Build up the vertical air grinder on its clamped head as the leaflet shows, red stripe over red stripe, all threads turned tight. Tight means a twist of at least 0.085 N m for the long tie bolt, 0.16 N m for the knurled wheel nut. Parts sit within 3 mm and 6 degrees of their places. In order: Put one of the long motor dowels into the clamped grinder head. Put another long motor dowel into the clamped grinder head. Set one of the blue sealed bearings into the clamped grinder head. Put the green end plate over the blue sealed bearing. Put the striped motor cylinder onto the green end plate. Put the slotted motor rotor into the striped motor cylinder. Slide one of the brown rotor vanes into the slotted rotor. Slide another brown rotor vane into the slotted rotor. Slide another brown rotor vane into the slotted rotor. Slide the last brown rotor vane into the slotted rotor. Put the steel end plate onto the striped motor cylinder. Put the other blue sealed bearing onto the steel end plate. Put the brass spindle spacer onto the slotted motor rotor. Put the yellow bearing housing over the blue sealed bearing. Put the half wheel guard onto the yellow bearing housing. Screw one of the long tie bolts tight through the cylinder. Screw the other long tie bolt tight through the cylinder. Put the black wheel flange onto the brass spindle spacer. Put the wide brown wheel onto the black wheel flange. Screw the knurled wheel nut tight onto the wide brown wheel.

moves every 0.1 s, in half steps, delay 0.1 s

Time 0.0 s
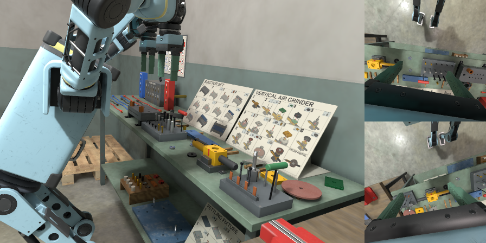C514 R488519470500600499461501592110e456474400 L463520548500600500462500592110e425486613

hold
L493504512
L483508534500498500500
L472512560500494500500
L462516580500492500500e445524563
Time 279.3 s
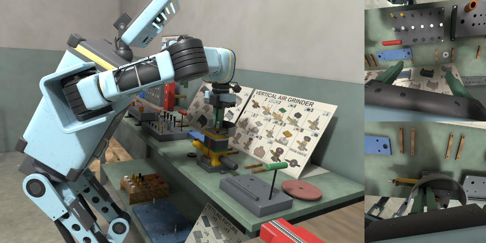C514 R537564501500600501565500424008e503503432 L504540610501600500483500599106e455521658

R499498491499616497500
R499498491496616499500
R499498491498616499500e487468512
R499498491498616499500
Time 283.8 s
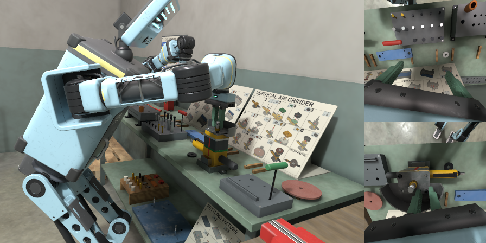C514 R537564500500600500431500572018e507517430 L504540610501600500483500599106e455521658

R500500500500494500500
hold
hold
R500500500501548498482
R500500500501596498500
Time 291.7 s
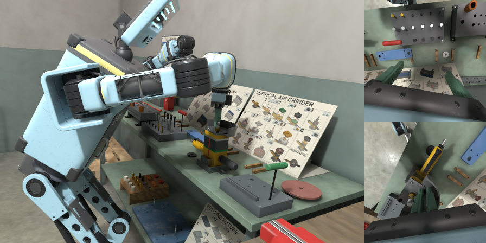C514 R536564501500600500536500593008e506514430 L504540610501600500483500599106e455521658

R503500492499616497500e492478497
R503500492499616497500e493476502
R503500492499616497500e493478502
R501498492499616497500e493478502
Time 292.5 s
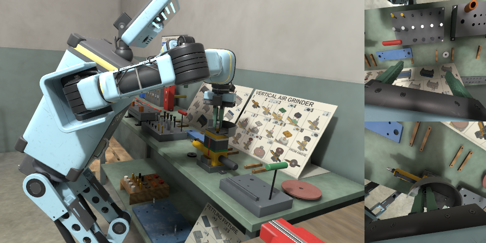C514 R537564501500600501586500449008e504505431 L504540610501600500483500599106e455521658

R501498492499616497500e492476505
R499498491497616497500e491474507
R499498491496616499500e490474509
R501498492498610499500e488472509
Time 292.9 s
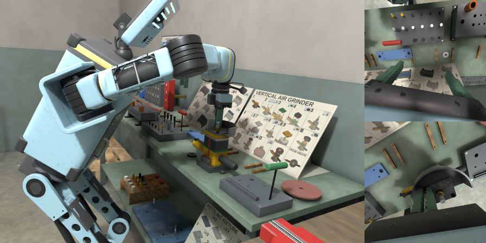C514 R537564501500600501518501402008e502501432 L504540610501600500483500599106e455521658

R500500500500456500500
hold
hold
hold
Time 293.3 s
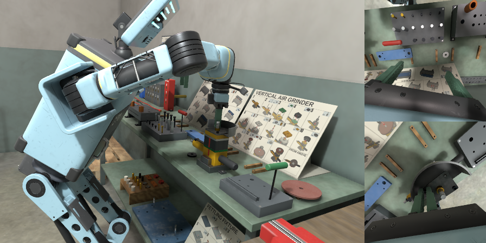C514 R537564501500600501509501400008e502500432 L504540610501600500483500599106e455521658

hold
R501500498500518500500
R501500498500536500500
R501500498500544500500
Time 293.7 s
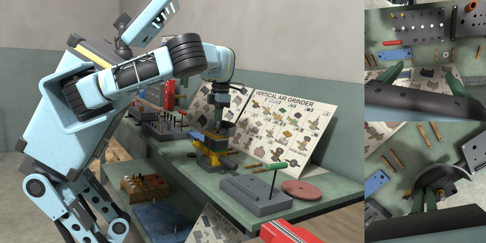C514 R537564501500600501511501401008e502500432 L504540610501600500483500599106e455521658

R501500498500542500500
R501500498500532500500
R501500498498522499500
R501500498498516499500
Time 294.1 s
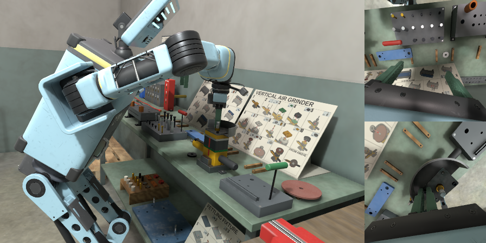C514 R537564501500600501483501401008e502499433 L504540610501600500483500599106e455521658

R501500498500516500500
R500500500500496500500
hold
hold
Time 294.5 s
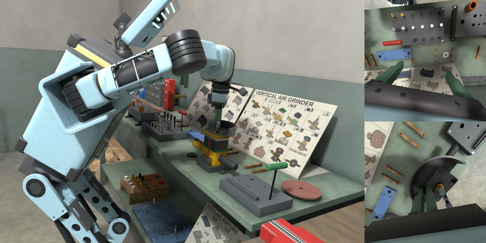C514 R537564501500600501477501403008e501499433 L504540610501600500483500599106e455521658

hold
hold
R500500500500522500500
R500500500500544500500
R500500500500554500500
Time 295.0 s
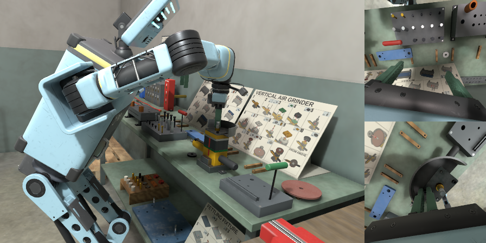C514 R537564501500600501473501404008e501499433 L504540610501600500483500599106e455521658

R500500500500552500500
R500500500500532500500
R500500500500512500500
hold
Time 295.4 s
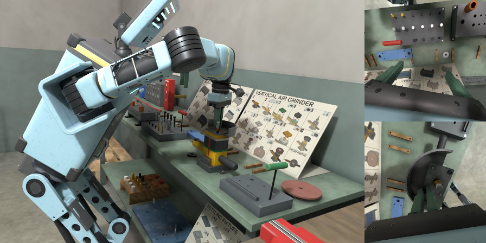C514 R537564501500600501443501418009e501497433 L504540610501600500483500599106e455521658

hold
R500500500500500500511
hold
hold
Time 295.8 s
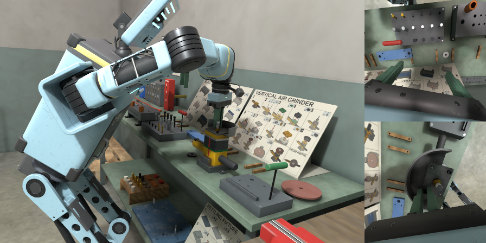C514 R537564501500600501442501418018e501497433 L504540610501600500483500599106e455521658

hold
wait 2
R500472500
R495446502500496500512
R481448512500472494500
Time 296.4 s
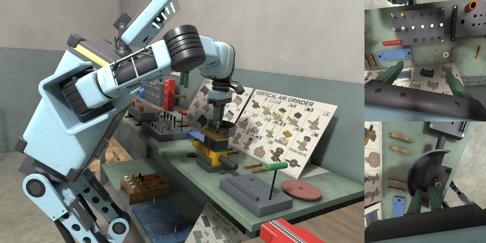C514 R537560501500600501443501418020e500496433 L504540610501600500483500599106e455521658

R461468524502448490518e487480495
R453486530502436490500e489486494
R451496529502432488513
R451502529500430487500
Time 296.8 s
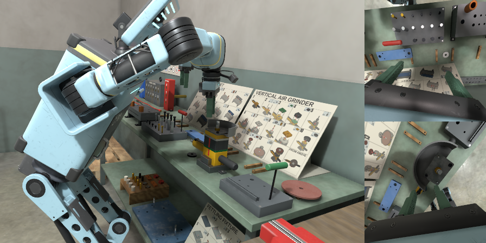C514 R529554506507600503478505403051e498492433 L504540610501600500483500599106e455521658

R451508529498430487513
R452522532497432486500
R455540530495436485504
R466570522496452488500e515518512
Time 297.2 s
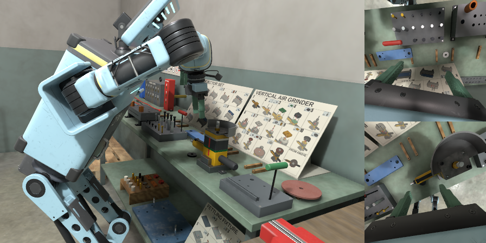C514 R518557512515599508530503405074e498492432 L504540610501600500483500599106e455521658

R479594511498472493500e520530514
R490600505501488498500e524540515
R497594501e523542513
R501572498500500500500
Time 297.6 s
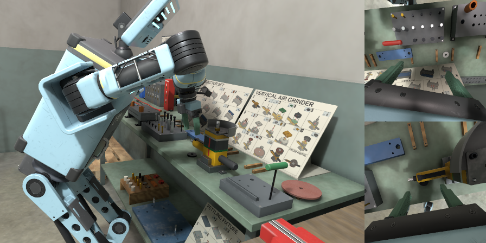C514 R514577515518598510547500412074e502499436 L504540610501600500483500599106e455521658

R500546500
R500522500
hold
hold
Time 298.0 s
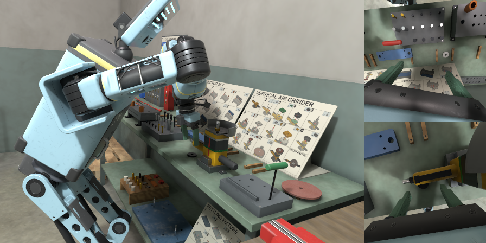C514 R514585515518598509548500412074e505504438 L504540610501600500483500599106e455521658

hold
R497522503505500493494
R496546505510500484487
R497558508511500481500
R500556511511500481500
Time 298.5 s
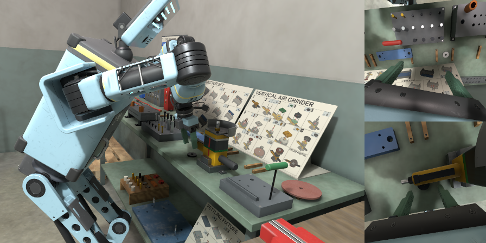C514 R514590515524596513547500412061e506506438 L504540610501600500483500599106e455521658

R510538514507500486500e510522519
R520518516
R517510511
R509512503
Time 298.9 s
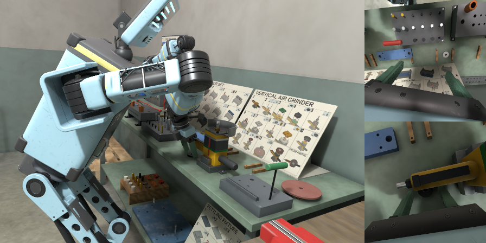C514 R516599518533593517547500412061e508511441 L504539610501600500483500599106e455521658

hold
hold
R502502501500500500500
hold
hold
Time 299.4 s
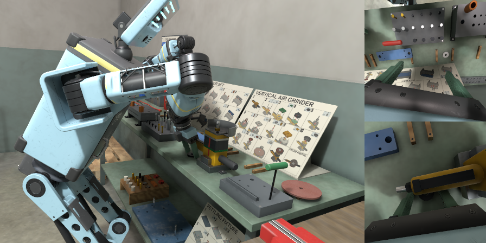C514 R517600518533593518547500412061e508512442 L504540610501600500483500599106e455521658

R504500499
R505498498500500500460
R504498499500500500460
R500498500500500500460
R500498500500500500460
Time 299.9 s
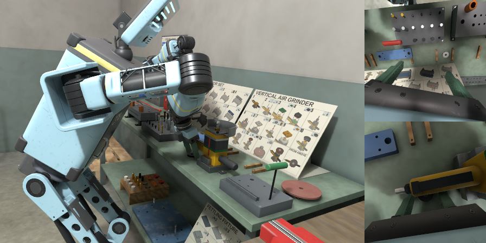C514 R517600518533593518547501412047e508512441 L504540610501600500483500599106e455521658

R500500500500500500490
R500500500500500500490
R500500500500500500490
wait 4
R486494493
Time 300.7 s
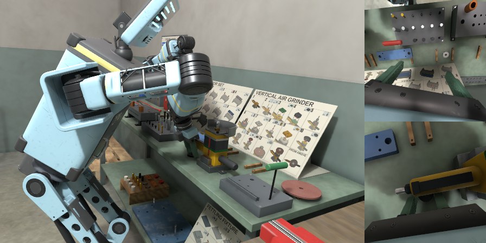C514 R517600518533593518547501412038e508512441 L504540610501600500483500599106e455521658

R473488486
R479480488
R491476495
R498482499
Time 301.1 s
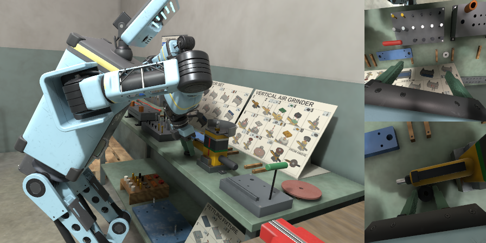C514 R513596516533593518547501412038e508511439 L504540610501600500483500599106e455521658

hold
hold
hold
R501478496e491476497
R504452495
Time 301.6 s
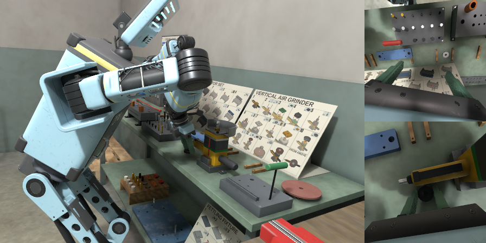C514 R513595516533593518548501412038e507509438 L504540610501600500483500599106e455521658

R505428491
R509414488
R511406487500502500500
R512404485e466452466
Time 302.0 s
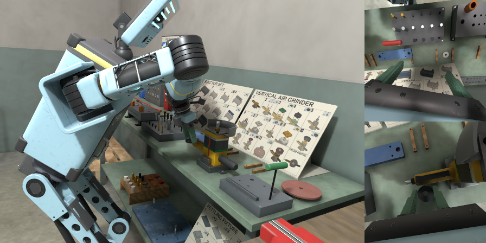C514 R515581514533593518548501412038e502500433 L504540610501600500483500599106e455521658

R516408478e464456465
R524412470498500499500
R535428455
R545446442500502500500
